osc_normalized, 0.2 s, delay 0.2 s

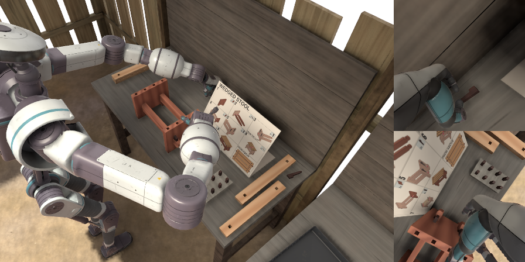R 558 -228 183, 3 85 -52, -1 -52 -85, 86, tips 21 -14 152, 21 130 152, 8 55 93. L 915 7 31, 2 14 -99, -99 12 0, 12, tips 24 -36 133, 26 -81 135, 8 -54 93. Base. Camera 49 -942 1323, 38 48 -79, 78 -62 0

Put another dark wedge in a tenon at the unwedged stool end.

[0.000, 0.000, 0.000, 0.000, 0.000, 0.000, -0.44, 0.000, 0.000, 0.000, 0.000, 0.000, 0.000, 0.000, 0.000, 0.000, -0.001, 0.001, -0.079, 0.000, 0.000, 0.000, 0.80, 0.000, 0.000, 0.000, 0.000, 0.000, 0.000, 0.000, 0.000, 0.000, 0.000, 0.000, 0.000]
